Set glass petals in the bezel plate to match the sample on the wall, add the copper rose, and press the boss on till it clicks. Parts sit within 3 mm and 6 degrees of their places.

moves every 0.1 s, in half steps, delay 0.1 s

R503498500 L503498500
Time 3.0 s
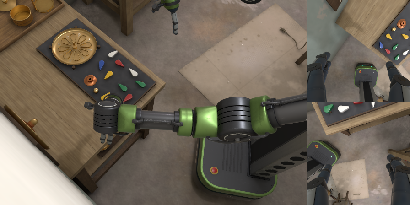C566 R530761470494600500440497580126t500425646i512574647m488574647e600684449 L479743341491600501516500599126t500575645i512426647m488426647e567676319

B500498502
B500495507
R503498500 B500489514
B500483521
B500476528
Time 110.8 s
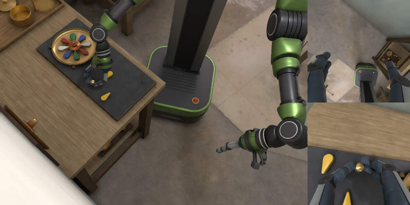C566 R447800414455579457417481552015t500483645i512513645m488518647e518704492 L592743313498600491402500520126t500575645i512426647m488426647e619678402

R436476634502524501500i500497499
R435478632503524503500t500508498m500490497
R435480635503526503500i500498499m500489496
R435482632503526503500
R438486628503524503500
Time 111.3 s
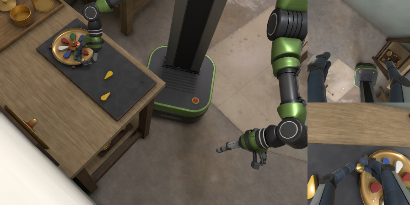C566 R434795440449579465426480564012t500485645i512510644m488518647e523704492 L592743313498600491402500520126t500575645i512426647m488426647e619677402

R442490617503522503500
R454494596502518501500
R464498574502514501500
R479500545
R491500524
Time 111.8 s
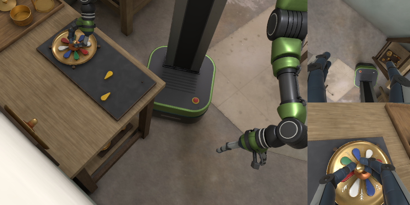C566 R423794460444579473435479573012t500485645i512509644m488518647e520704490 L592743313498600491402500520126t500575645i512426647m488426647e619677402

hold
hold
hold
hold
R502506501504500498500
R500512500507500498500
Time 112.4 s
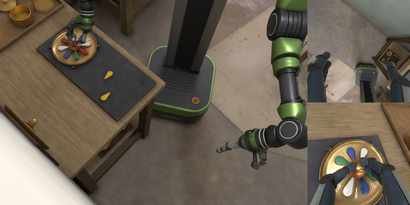C566 R422794462444579474435478573012t500485645i512509644m488518647e520704490 L592743313498600491402500520126t500575645i512426647m488426647e619677402

R500514500
R500514503
R500512503
R503512503
R503512503
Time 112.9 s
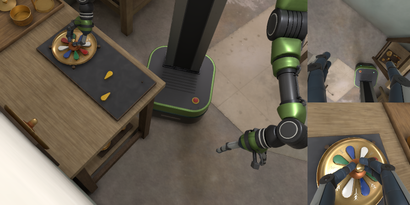C566 R422797461445580476435477572012t500485645i512509644m488518647e518704490 L592743313498600491402500520126t500575645i512426647m488426647e619677402

R503510503t500505498
R503508503t500502499i500503501m500491497
Rt500501500m500492498
hold
Rm500493498
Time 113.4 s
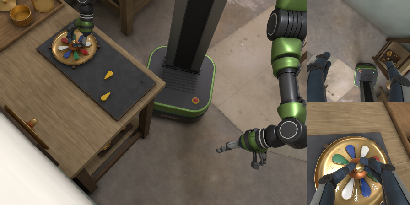C566 R422798462445580476435477572014t500483645i512511645m488518647e517704490 L592743313498600491402500520126t500575645i512426647m488426647e619677402

Rt500503499
hold
Rm500495498
Rt500501500m500498500
Rt500499500i500501500m500501500
Rt500497500i500502500m500502500
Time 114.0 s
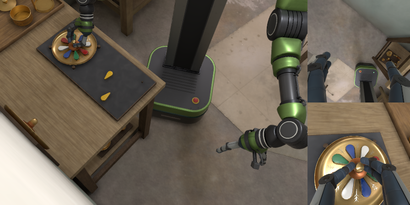C566 R422798462445580476435477572015t500483645i512512645m488518647e518704490 L592743313498600491402500520126t500575645i512426647m488426647e619677402

Rt500496500i500504500m500503500
Rt500495500i500505500m500504500
hold
Ri500504501m500501500
R503496503498500499500i500504501m500499499
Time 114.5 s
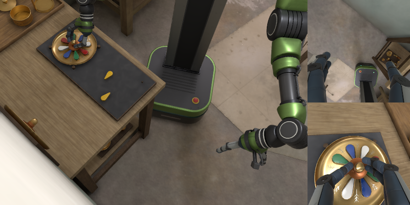C566 R422799461445580476435477572025t500478646i512517645m488523647e517704490 L592743313498600491402500520126t500575645i512426647m488426647e619677402

R503486505497496497500
R507476508495490496500t500504500i500498501m500494499
R505472507498486499500t500505500m500495500
R503474505503484503500t500505500
R502480501509482505500t500505500i500495500m500495500
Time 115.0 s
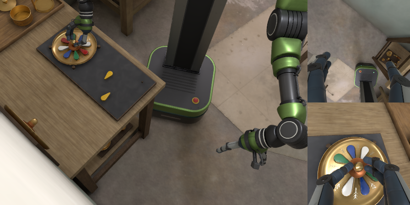C566 R423795462447580472431478569019t500481646i512517647m488518647e518704490 L592743313498600491402500520126t500575645i512426647m488426647e619677402

R504486501511482506500t500505500i500495500m500495500
R504492501511482506500t500505500i500495500m500495500
R503498503511484506500t500505500i500495500m500495500
Rt500503499i500498499m500498499
R502502501t500502500i500498500m500498500
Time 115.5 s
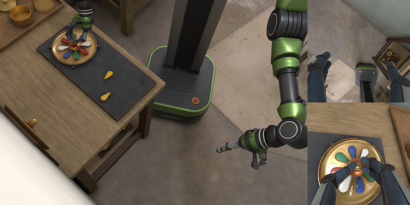C566 R423793462447580472425471559007t500488646i512511647m488512647e518704490 L592743313498600491402500520126t500575645i512426647m488426647e619677402

R502504501t500503499i500497499m500497499
R503508503t500500501i500499500m500499500
R503510503t500503499i500498499m500498499
R505512504t500499501i500501501m500500501
R505512504t500499500
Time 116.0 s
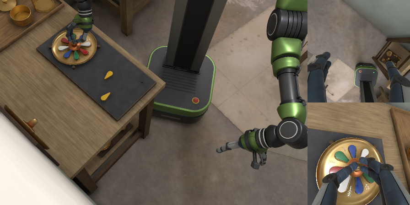C566 R423794462447580472424470558002t500490645i512509646m488509646e518704490 L592743313498600491402500520126t500575645i512426647m488426647e619677402

R506512505i500501501
R506514505
R507518503
R507520503
R506520502
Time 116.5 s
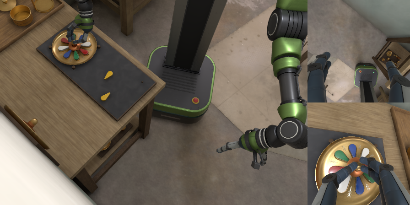C566 R423796462447580472424470558005t500489645i512510647m488512647e517704490 L592743313498600491402500520126t500575645i512426647m488426647e619677402

R506518502
Rm500497500
Rt500499501
Rm500496500
Rm500495500
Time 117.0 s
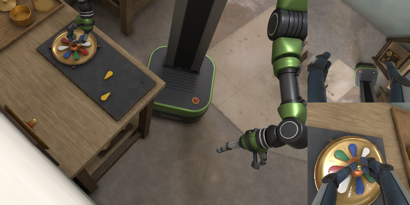C566 R423796462446580472424469558005t500489645i512510647m488512647e517704490 L592743313498600491402500520126t500575645i512426647m488426647e619677402

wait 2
R506520502m500494500
R507522503m500494499
hold
Rm500492499
Rm500491498
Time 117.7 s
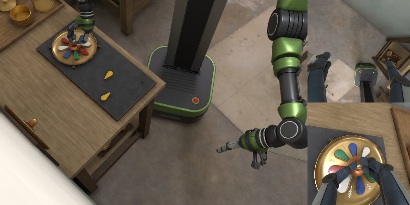C566 R423796462446580472424469558006t500488646i512510647m488514647e517704490 L592743313498600491402500520126t500575645i512426647m488426647e619677402

Rm500490498
Rt500500501
Rm500489497
R503516503m500488497
R503504503m500488496
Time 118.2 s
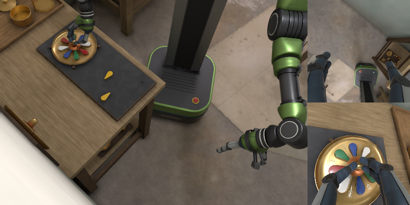C566 R424796462447580472424470558006t500489646i512510647m488514648e517704490 L592743313498600491402500520126t500575645i512426647m488426647e619677402

R503488503t500496500i500504499m500491496
R505468504t500486500i500512500m500501497
R507448503t500480499i500518500m500511498
R518430512m500516499
R531422522t500492499m500515501
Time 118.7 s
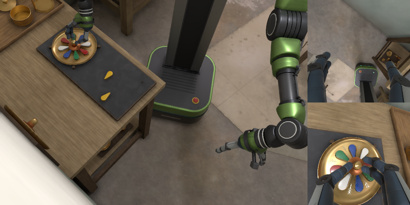C566 R424790463447580472424470558034t500471646i512525647m488519645e521704490 L591743313499600491402500520126t500575645i512426647m488426647e619678402

R547416538t500499500m500510501
R555414547i500502500
R561418552t500501500
R562426550
R553442543
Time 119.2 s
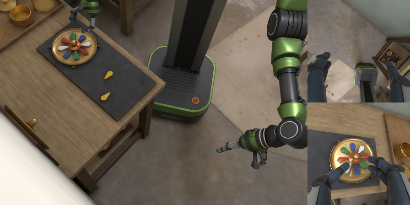C566 R434773471447580472424470558042t500470646i512529647m488529646e535702488 L592743313498600491402500520126t500575645i512426647m488426647e619677402

R542458534
R525474523
hold
hold
hold
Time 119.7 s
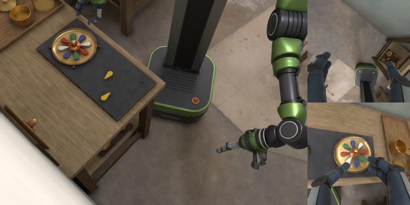C566 R439768475447580472424470558042t500470645i512529647m488529646e540701485 L592743313498600491402500520126t500575645i512426647m488426647e619677402

hold
hold
hold
hold
hold
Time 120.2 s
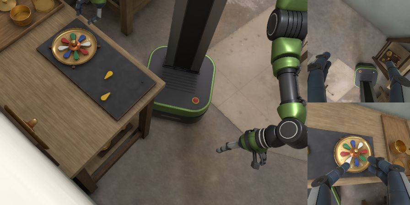C566 R439768475447580472424470558042t500470645i512529647m488529646e540701485 L592743313498600491402500520126t500575645i512426647m488426647e619677402

hold
hold
hold
hold
hold
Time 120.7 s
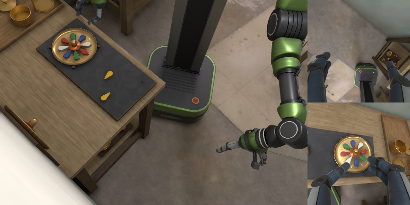C566 R439768475447580472424470558042t500470645i512529647m488529646e540701485 L592743313498600491402500520126t500575645i512426647m488426647e619677402

done
